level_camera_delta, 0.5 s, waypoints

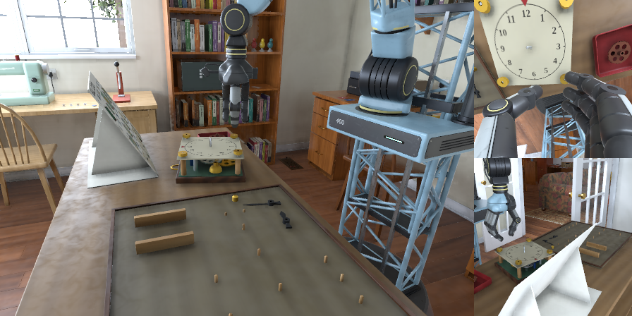R -2 240 927, 0 100 0, 1 0 100, 36, tips 0 -31 176, 30 29 178, 0 29 178, -30 29 178. Base. Camera 396, 1 38 93, 100 -2 0

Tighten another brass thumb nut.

R502500474500389499499t500500500i500500500m500500500r500500500 B500500500
